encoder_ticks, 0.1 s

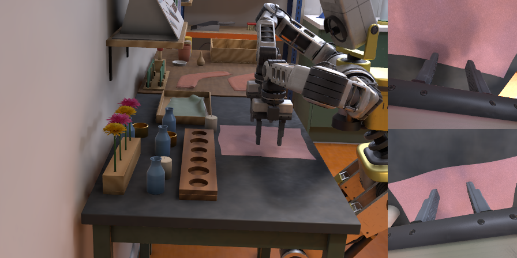R joints 122 15 -107 117 -65 70 -3, 307 -7 841, 0 0 -100, -100 -10 0, 51. L joints 126 61 -114 139 -73 83 -11, 286 204 841, 0 0 -100, -100 -10 0, 51. Torso joints 236. Base. Camera 346 1585 1352, 11 -94 -33, -99 -13 3
3434,2219,828,3377,1309,2850,2014,51,3482,2737,755,3627,1221,2993,1925,51,236,0,0,2048

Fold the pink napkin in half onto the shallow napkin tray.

3431,2217,826,3378,1304,2845,2016,51,3478,2742,751,3631,1212,2992,1925,51,236,0,0,2048
